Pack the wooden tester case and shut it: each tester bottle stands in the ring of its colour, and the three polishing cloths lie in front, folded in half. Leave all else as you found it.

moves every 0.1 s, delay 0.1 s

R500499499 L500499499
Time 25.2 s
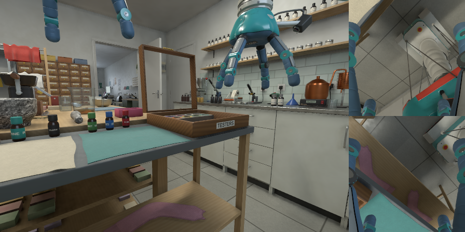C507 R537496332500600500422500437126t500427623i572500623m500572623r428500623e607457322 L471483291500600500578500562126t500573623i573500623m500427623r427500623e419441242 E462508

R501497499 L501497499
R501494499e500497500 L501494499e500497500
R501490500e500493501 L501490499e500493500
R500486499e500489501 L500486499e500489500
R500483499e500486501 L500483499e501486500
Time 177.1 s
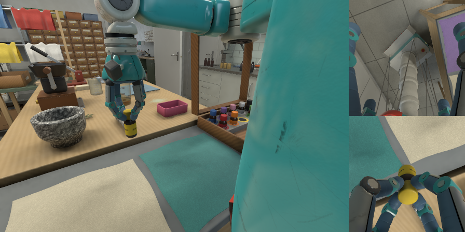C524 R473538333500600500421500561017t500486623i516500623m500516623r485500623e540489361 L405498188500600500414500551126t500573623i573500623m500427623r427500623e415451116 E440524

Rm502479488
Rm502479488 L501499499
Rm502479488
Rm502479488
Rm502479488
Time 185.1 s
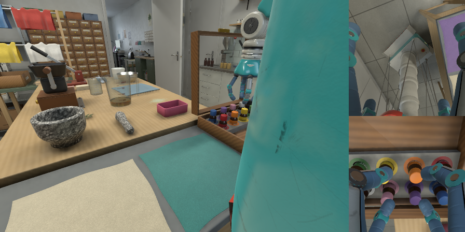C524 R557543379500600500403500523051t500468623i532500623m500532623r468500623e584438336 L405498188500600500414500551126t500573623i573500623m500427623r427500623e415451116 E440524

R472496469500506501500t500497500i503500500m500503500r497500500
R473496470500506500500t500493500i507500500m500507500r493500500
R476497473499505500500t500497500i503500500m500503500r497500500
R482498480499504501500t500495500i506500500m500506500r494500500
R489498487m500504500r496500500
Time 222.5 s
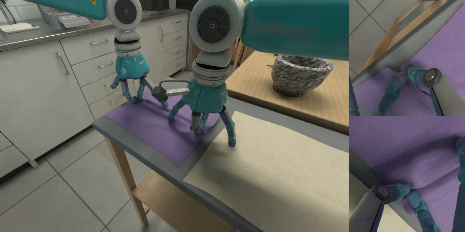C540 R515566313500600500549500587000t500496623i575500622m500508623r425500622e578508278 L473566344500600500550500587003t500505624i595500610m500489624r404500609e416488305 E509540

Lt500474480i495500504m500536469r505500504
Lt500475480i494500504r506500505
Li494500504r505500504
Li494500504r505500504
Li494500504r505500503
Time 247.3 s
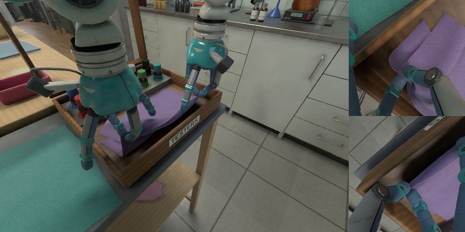C541 R516556333500600499417500556000t500496623i575500622m500508623r425500622e588493326 L477556297499600500417500556000t500504623i575500622m500491623r425500622e418482260 E471541

L503500497
L505502493
R501498498 L506502491
L505502492
R501497499 L504501494
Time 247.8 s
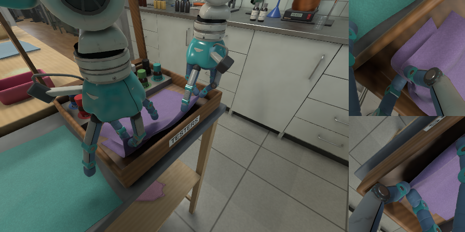C541 R516556333500600499417500556000t500496623i575500622m500508623r425500622e588493326 L479557295499600500417499556000t500504623i575500622m500491623r425500622e419483260 E471541

L504500495
hold
L501499498
hold
hold
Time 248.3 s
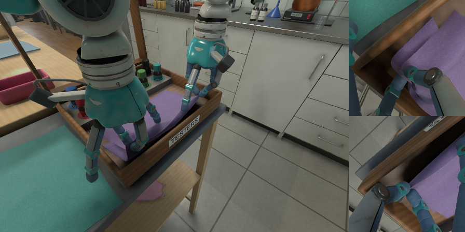C541 R516556333500600499417500556000t500496623i575500622m500508623r425500622e588493326 L480558293499600500417499556000t500504623i575500622m500491623r425500622e419484260 E471541

R500497499t500524481m500467472 L501497499t500476481m500534471r499500499
R500496500t500517487i506500497m500475481r494500498 L501496499t500483487i506500497m500527480r494500497
R500496500t500502496i514500492m500491494r486500493 L500496499t500498496i512500494m500510493r487500493
Rt500491500i514500491m500505500r484500491 L500497500t500509500i519500488m500497499r486500492
R500497499t500490500i511500493m500508501r488500492 L500497500t500510500i516500489m500494500r489500493
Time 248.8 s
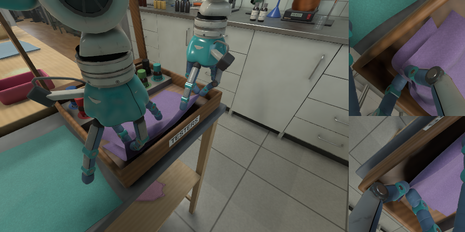C541 R516555333500600499417500556000t500494623i583500618m500507622r416500618e588493326 L480557293499600500417500556001t500506622i583500618m500492622r417500618e419483260 E471541

R500497499t500491501i511500492m500510502 Lt500509501m500492501r490500492
R500494499t500496501m500505502r496500497 L500494499t500504501m500495502r492500494
R501491499r496500497 L500490499m500498501
R501488500t500501500 L500486499t500499500i501500499
R501487500m500499500r497500497 L500486499
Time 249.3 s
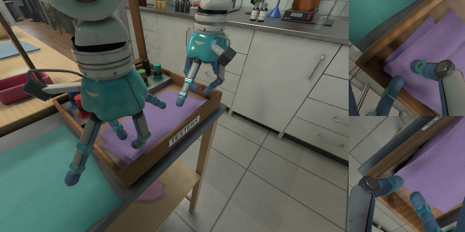C541 R516552333500600499417500556017t500485623i596500609m500515624r406500611e588492327 L480554293499600500417500556017t500515623i596500609m500485623r404500609e418482260 E471541

R500491499 L501490499
Rr499500499
hold
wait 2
R498499501501501500500t500497500m500504500 L498498501t500504500m500497500
R495500504t500496500 L496497503500501500500
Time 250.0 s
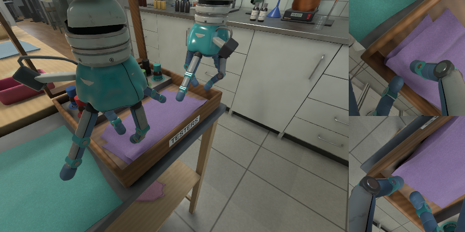C541 R516550333500600499417500556015t500486623i596500609m500514624r404500608e588490327 L480551293499600500417500556016t500514623i595500610m500485623r404500609e418480261 E471541

R491501507501502500500 L492496506500502500500
R487502510501503499500 L489495508500503500500m500498500
R485502512501503499500 L487495509500503500500
R484503513501503499500 L486495510500503500500
R484503512501503499500 L487499510500504500500
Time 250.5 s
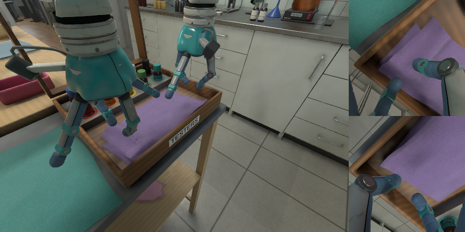C541 R510551338501600501419500559023t500482623i596500609m500518624r404500608e582492328 L475550297499600500419500559023t500518623i595500610m500482623r404500609e415478260 E471541

R484503512501504499500 L487504509500504500500
R484506510501504500500 L490509507500503500500
R483508508502503500500 L493513505501503500500
R484509506502503499500 L495515504501503500500
R486509503501503499500 L496513503500503500500
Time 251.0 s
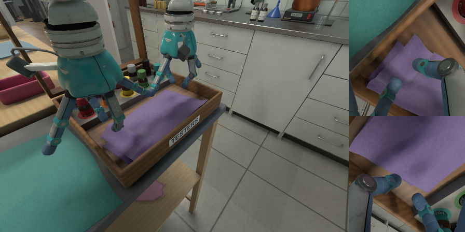C541 R501555344502600503423500564023t500482623i596500609m500518624r404500608e571494329 L469553302500600500423500564023t500518623i595500610m500482623r404500609e414480259 E471541

R490507501501502500500 L497509502500502500500
R494504501501502500500 L499506501500502500500
R498501500
L500500499
R501499499
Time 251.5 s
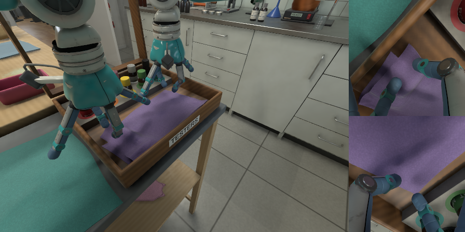C541 R496558345503600504426500567023t500482623i596500609m500518624r404500608e565496329 L468558303500600500426500567023t500518623i595500610m500482623r404500609e414483258 E471541

hold
Rt500501500m500498499 Lt500499500m500502500
R500502499m500499500 L501502498t500496498i500500499m500507497r501500501
R500505499 L501505497t500499500i501500499m500501500r500500499
R500506499t500501500 L502506497i502500498
R501506500 L502505498t500501501
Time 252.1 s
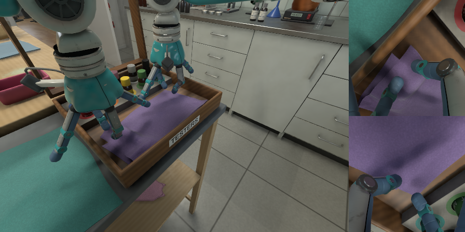C541 R496560345503600504426500567021t500483623i596500609m500517623r404500608e565497328 L468560303500600500426500567017t500516622i594500611m500486622r404500609e414484258 E471541

R501505499 L501505499r497500497
R500503499 L501504499i503500497r497500497
R500502499 L500503499
R500501499 Lr497500497
L500500500i502500498
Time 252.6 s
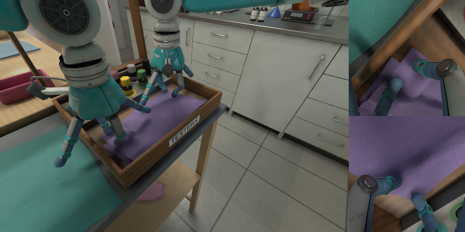C541 R496563345503600504426500567020t500483623i596500609m500517624r404500608e565499328 L468563302500600500426500567020t500517623i594500610m500483623r406500611e415486258 E471541

hold
hold
Rm500500499
Rt500499500
Li502500498
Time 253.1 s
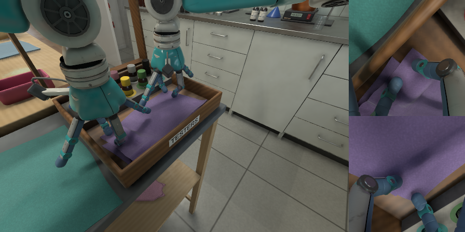C541 R496563345503600504426500567020t500484623i596500609m500517623r404500608e565499328 L468563302500600500426500567020t500517623i594500611m500483623r407500611e415486258 E471541

hold
R500500499
R500501499 L500500499i502500498
Rt500503501m500497501 L500501499t500496500i503500497m500504500r497500497
Rm500496501 Lt500495500m500505500
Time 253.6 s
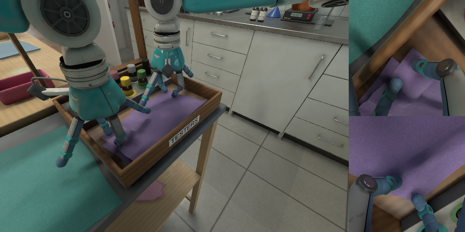C541 R496563345503600504426500567020t500484623i596500609m500517623r404500608e564499328 L468563302500600500426500567020t500517623i593500612m500484623r407500611e415486258 E471541

Rt500504500m500496500 L500501500t500495500
Rt500505500m500494500 Lt500495500m500504500
Rm500494500 Lt500495500m500504501r497500497
Rt500504501 Lt500495500
Rt500504501m500494500 Lt500495500m500505500
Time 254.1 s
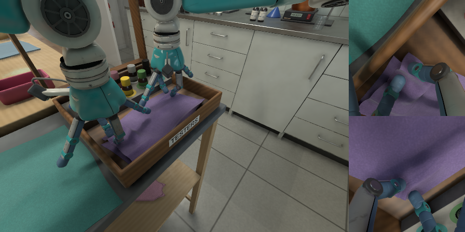C541 R496563345503600504426500567008t500490623i596500609m500511623r404500608e564499328 L468563303500600500426500567008t500510623i593500612m500489623r407500611e415486258 E471541

Rt500505500m500494500 Lt500495500m500505500
Rt500505500m500494500 Lt500494500m500501500
Rt500500499m500492501 Lt500497498m500504498
Rt500507496m500488495 Lt500487492i502500498m500518489r498500498
R501503500t500518489i498500502m500476482r504500504 Lt500479485i499500500m500531478r501500500
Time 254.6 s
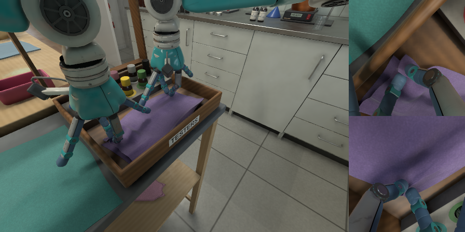C541 R496563345503600504426500567000t500492625i596500609m500506626r404500608e564499328 L468563303500600500426500567003t500506625i593500612m500490624r407500612e415486259 E471541

Rt500527481i495500504m500467467r505500504 Lt500474480i497500502m500536469r503500502
Rt500528479i494500505m500465464r505500504 Li496500503r504500503
Ri495500504m500465466r505500504 Li497500502r503500502
Ri495500504r505500504
Ri495500504r505500504 Lr501500500
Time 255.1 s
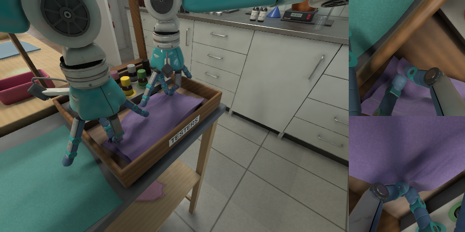C541 R496563346503600504426499567000t500494623i591500613m500505624r409500613e564499328 L468563303500600500426500567000t500504623i585500617m500491623r414500617e415486258 E471541

Ri494500504r506500504 Li501500499
Ri496500502r505500503
R502499499i498500501e501496501 L500498500
R502496499i496500502r504500502 L500495500i503500498
R502492499t500524482i494500503m500467469r505500502 L500491499
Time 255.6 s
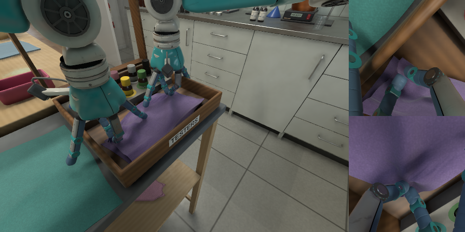C541 R496563345503600504426500567000t500497622i584500618m500503623r417500618e565498328 L468563303500600500426500567000t500504623i581500620m500491623r419500620e415486258 E471541

R503488498m500467468r505500502 L500488499
R503486498i495500502r505500502 L501486499
R503486498i496500502r504500502 L502485499
R502486499 L501485499
R502487499t500523482m500467469 L500487499
